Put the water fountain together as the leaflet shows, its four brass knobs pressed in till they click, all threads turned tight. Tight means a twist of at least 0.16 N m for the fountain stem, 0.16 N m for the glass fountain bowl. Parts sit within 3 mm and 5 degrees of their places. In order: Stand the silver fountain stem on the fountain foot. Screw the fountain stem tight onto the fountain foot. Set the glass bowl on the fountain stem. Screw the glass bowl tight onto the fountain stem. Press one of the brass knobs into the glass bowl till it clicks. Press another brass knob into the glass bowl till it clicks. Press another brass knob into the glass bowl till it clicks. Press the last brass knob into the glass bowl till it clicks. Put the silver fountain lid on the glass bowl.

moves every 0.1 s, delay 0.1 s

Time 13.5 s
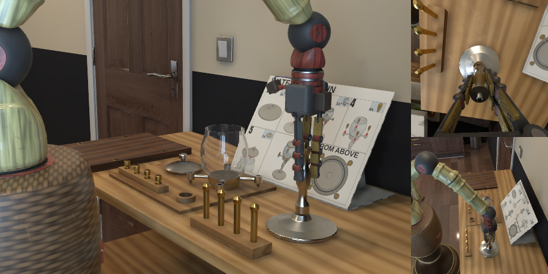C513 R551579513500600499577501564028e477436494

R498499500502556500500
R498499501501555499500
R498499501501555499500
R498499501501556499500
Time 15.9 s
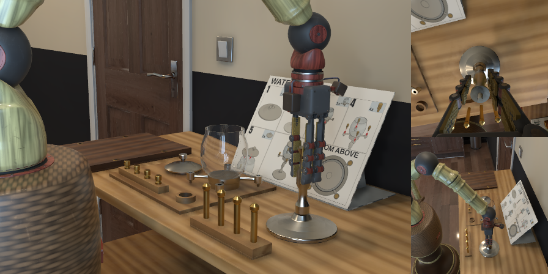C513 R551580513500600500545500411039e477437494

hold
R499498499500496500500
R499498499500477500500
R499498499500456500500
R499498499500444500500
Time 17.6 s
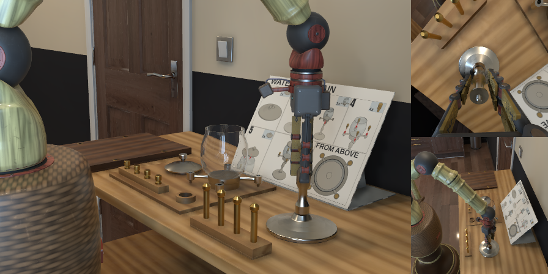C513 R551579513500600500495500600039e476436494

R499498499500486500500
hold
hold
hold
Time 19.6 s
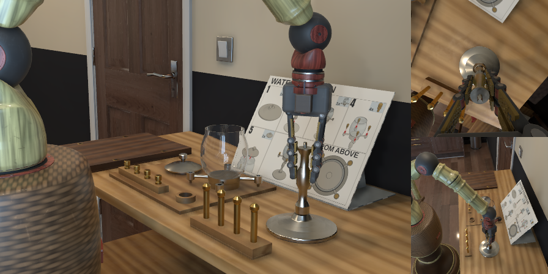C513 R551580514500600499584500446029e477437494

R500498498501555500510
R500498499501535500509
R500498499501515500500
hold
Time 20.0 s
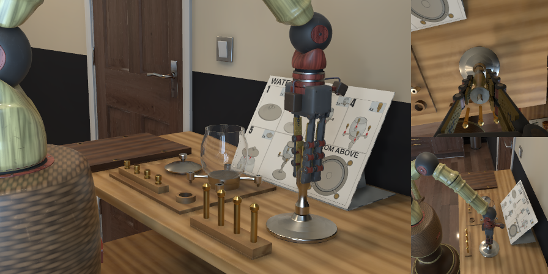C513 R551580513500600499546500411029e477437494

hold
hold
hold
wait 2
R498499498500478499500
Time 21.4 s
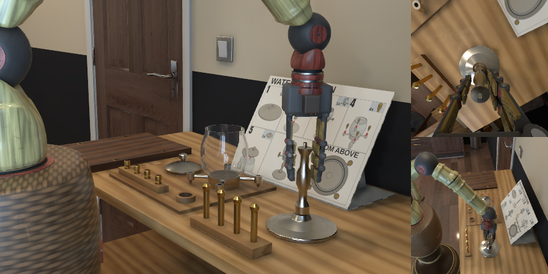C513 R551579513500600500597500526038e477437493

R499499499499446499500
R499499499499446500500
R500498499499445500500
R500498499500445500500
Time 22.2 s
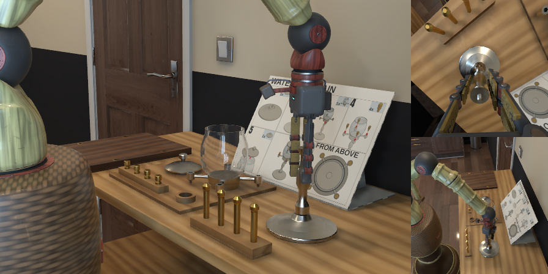C513 R551580513500600500484500599038e477437494

R500498499500445499500
R500499498500445499500
R499499498499446499500
R499498499499446500500
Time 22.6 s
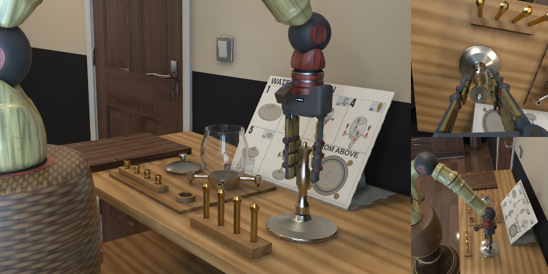C513 R551580513500600501414500551038e477437493

R499498500500445500500
R499498499500445500500
R499499498500446499500
R499498499500446499500
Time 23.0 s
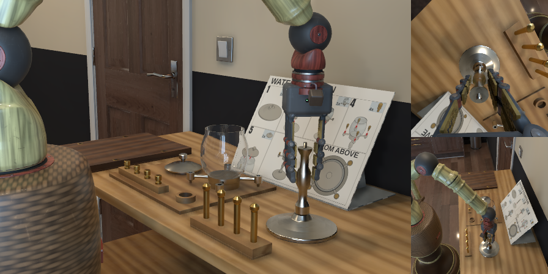C513 R551580513499600500401500485038e477437493

R499498499500446500500
R500498499499445500500
R500499499499445499483
R499499499500446499500
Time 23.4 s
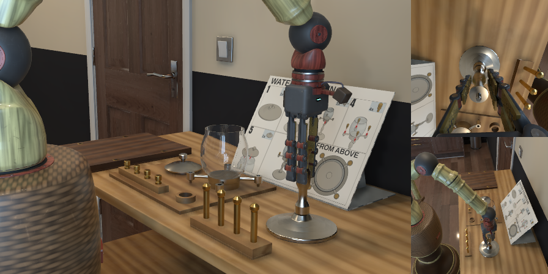C513 R551580513499600500441500420038e477437493

R498498499500450500500
R499498499500467500500
hold
hold
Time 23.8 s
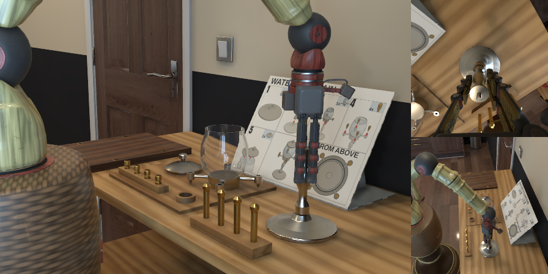C513 R551580513500600500505500400029e476437494

hold
hold
hold
R499499498500523500490
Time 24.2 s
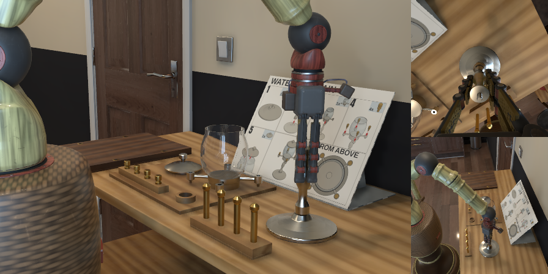C513 R551580513500600500505500400029e477437494

R500499499501546500500
R500499499501557500500
R500499499501558500500
R500499499501559500500
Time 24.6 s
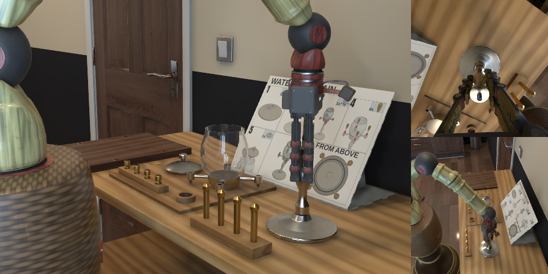C513 R551580513500600499445499416028e477437494

R500499498501559500500
R500499498501558500500
R500499498501558500500
R500499498501558500500
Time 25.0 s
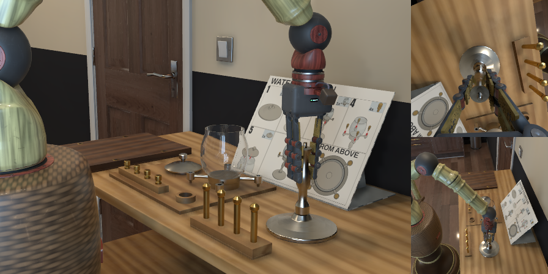C513 R551580513499600499403499474028e477438494

R500499498501558499500
R500499498501558499500
R500499498501559500500
R500499498501559500500
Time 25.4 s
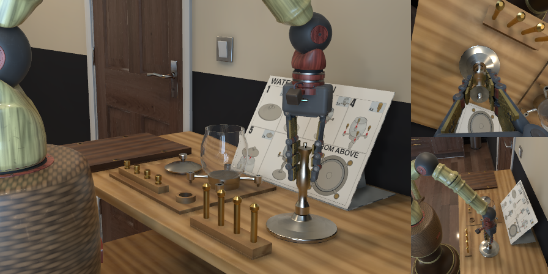C513 R551580513500600500416500554028e477438494

R500499498501558500500
R499499497501558500500
R499499497501558500500
R499499497501558500500
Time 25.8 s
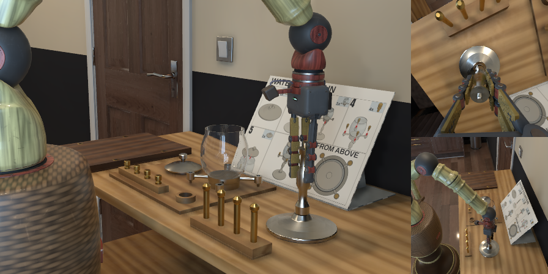C513 R551580513500600500495500600028e477437494

R499499498501558500500
R499499498501559500500
R499499498501559500500
R499499498501558499500
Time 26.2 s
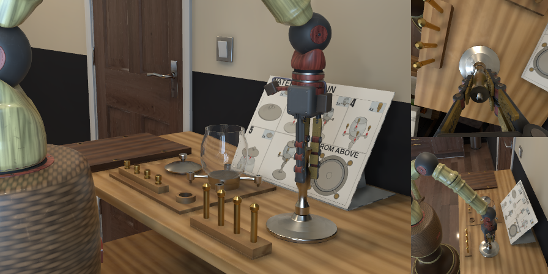C513 R551580513500600499563501578028e477438494

R499499498501558499500
R499499498501558499500
R499499498501558499500
R499499498501558499500
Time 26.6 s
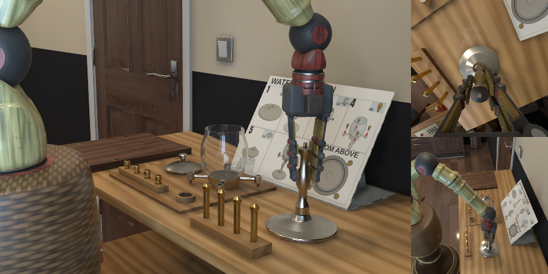C513 R551580513499600499600501496028e477438493

R499499498500559499500
R499499498500559500500
R499499499500555500510
R499499498500535500500
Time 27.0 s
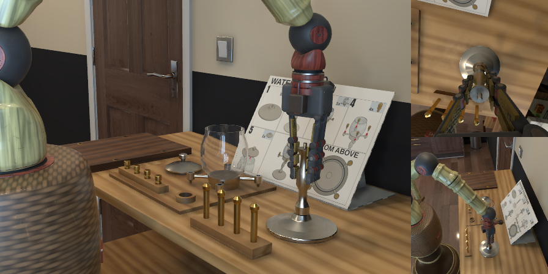C513 R551580513499600500564500423028e477438493

R499499498500514500500
R499499498500503500500
hold
R499498499
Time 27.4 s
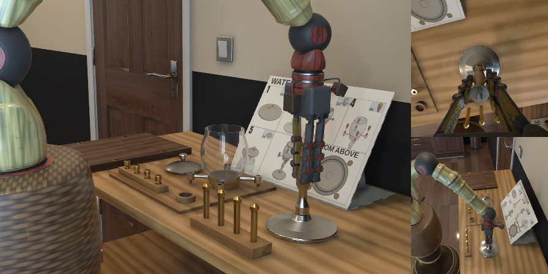C513 R551580513499600500545500411033e477438493

hold
hold
hold
hold
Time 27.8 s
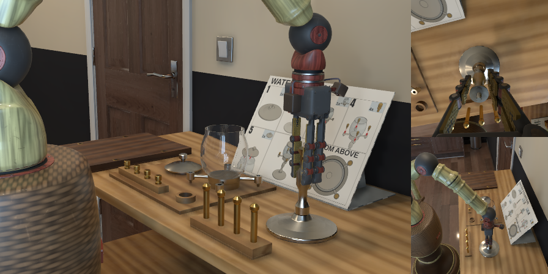C513 R551580513499600500545500411039e477438494

R499499499500477499500
R499499499500454499500
R499498499500442500500
R500498499500442500500
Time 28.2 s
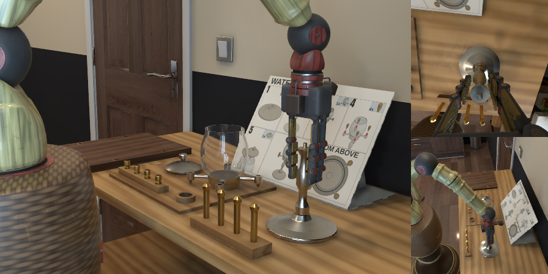C513 R551580513500600500577500437039e476437494

R500498499500442500500
R500498499500442500500
R500498499500441499500
R499499499500441499500
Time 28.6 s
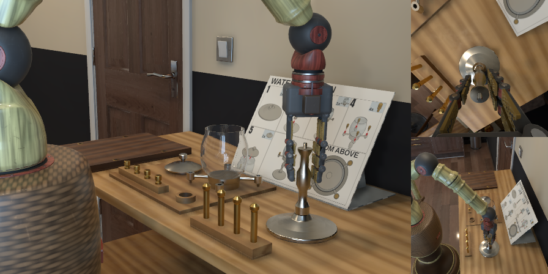C513 R551580513500600500597500526039e476437493

R498499499499442500500
R499498499499442500500
R500498499500442500500
R500498498500442500500
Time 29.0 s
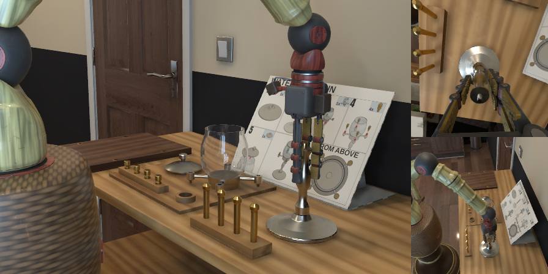C513 R551580513500600500546500589039e476438494

R499498498500442499500
R499498499500441499500
R499499499500441500500
R500498499499442500500
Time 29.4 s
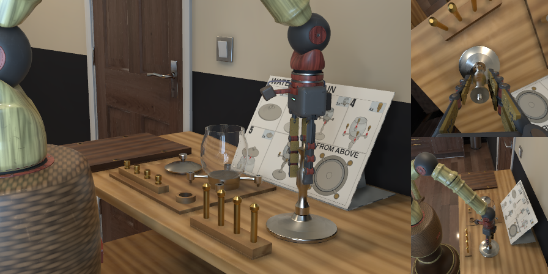C513 R551580513500600500464500593039e476438493

R500499499499442499500
R499498499500442499500
R498498499500442500500
R499498499499442500500
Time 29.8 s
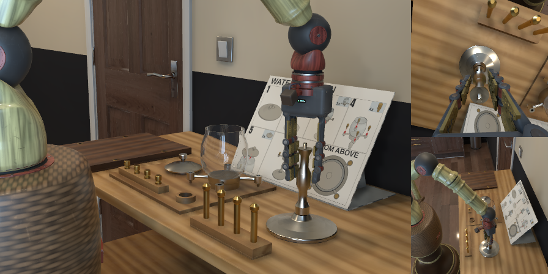C513 R551580513500600500411500546039e476438493

R499499499499441500500
R499499499500442500500
R499498499500442500500
R499498499500442499500
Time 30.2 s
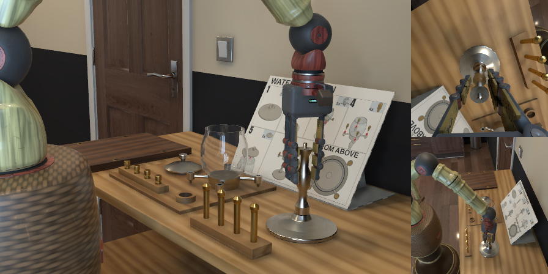C513 R551580513499600500406499465039e477438494

R499498499500441499500
R499499498500442500482
R500498498500442500500
R500499499500446500500
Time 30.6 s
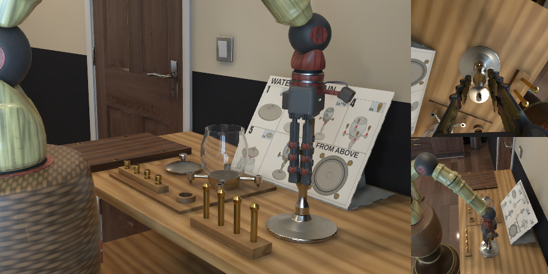C513 R551580513499600500473500404039e477438493

R499498499500465499500
R498498499500486499500
Re509498503
hold
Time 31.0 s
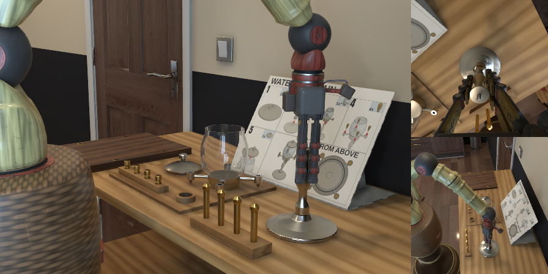C513 R551580513500600500505500400029e477437494

hold
hold
R499498499500522501500
R499498499500543501500
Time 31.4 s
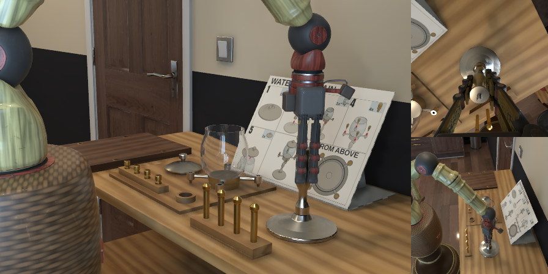C513 R551580513500600500502500400028e477437494

R499498499500553501500
R499498499501554500500
R499498499501554500500
R499498499501554500500
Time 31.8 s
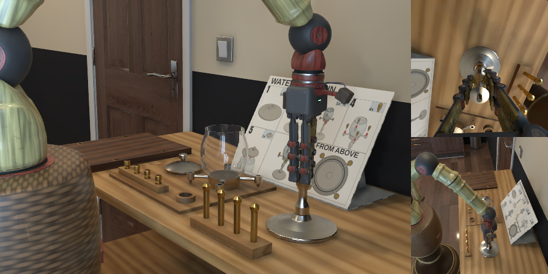C513 R551580513500600500427500432028e477437494

R499498499501554500500
R499498499501555500500
R499498499501555500500
R499498499501554500500
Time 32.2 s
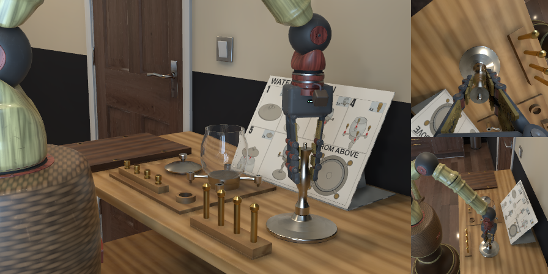C513 R551580513500600500400500494028e477437494

R499498499501554500500
R499498499501554500500
R499498499501554500500
R499498499501554500500
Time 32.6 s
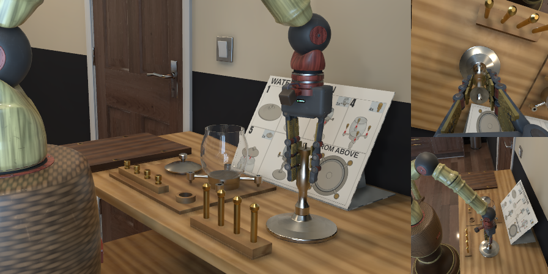C513 R551580513500600499431500572028e477437494

R500498499501554500500
R500498499501554500500
R500498499501554500500
R500498499501554500500
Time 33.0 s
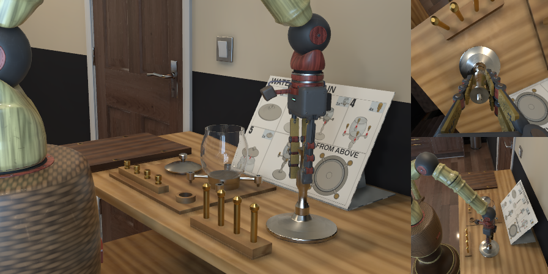C513 R551580513500600499492501600028e477437494

R499498499501554499500
R499498499501554499500
R500498499502554499500
R500498499502554499500
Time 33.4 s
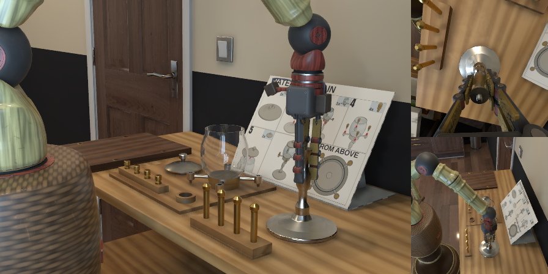C513 R551580513500600499564501577028e477437494

R500498499501555499500
R499498499501553499500
R499498499501546499500
R499498499500537499500
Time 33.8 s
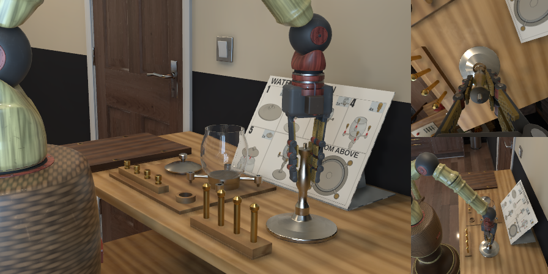C513 R551580513499600500599501512028e477437494

R499498499500527499500
R499498499500519499500
R499498499500513499500
R499498499500509500500
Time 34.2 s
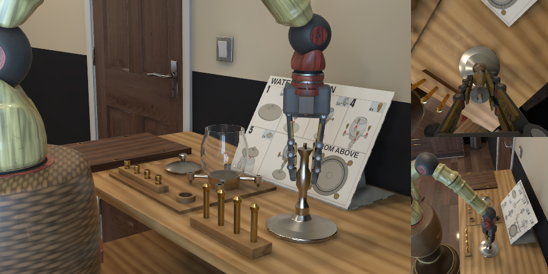C513 R551580513500600499597500477029e477437494

hold
hold
R499498499501502500510
R499498499501502500507
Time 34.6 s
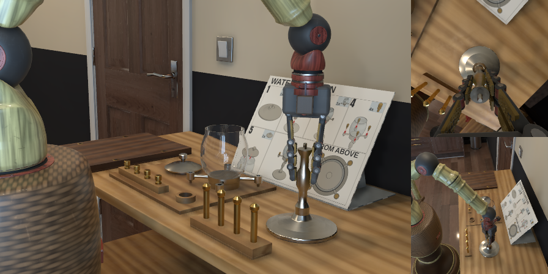C513 R551580513500600500596500473029e477437494

hold
R499498499500501500500
hold
hold
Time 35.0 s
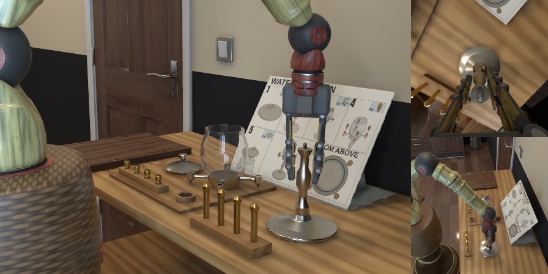C513 R551580513500600500596500472036e477437494

R499497499500500500524
R499488499
R499476499
R499465498
R498458499500500500540
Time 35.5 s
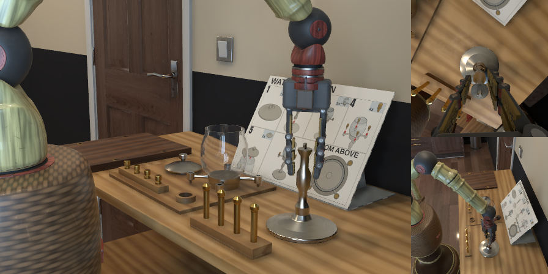C513 R551576513500600500596500472042e475435493

R495456505500495500540
R491458514500490500540
R483466526500486500540
R478474536500483500540
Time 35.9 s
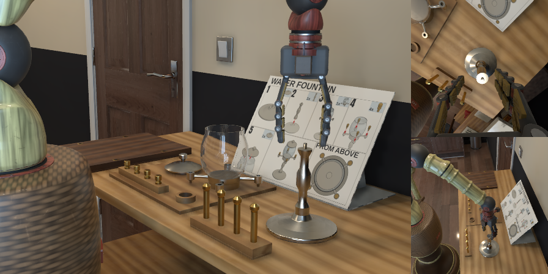C513 R549559516500600500598499478075e466428492

R474482541500482501540
R474486542500481501539
R473490542500481501500
R473494542501482501500
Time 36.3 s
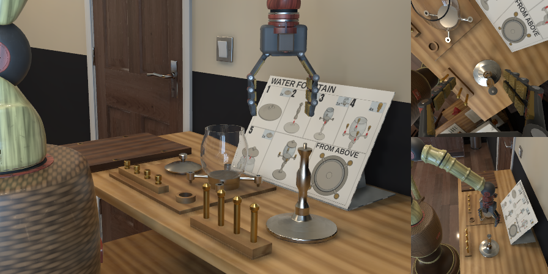C513 R540551532501600499600499503111e458423497

R473497543501482500500
R473500543501482500500
R472502543501482501500
R473504542501482501500
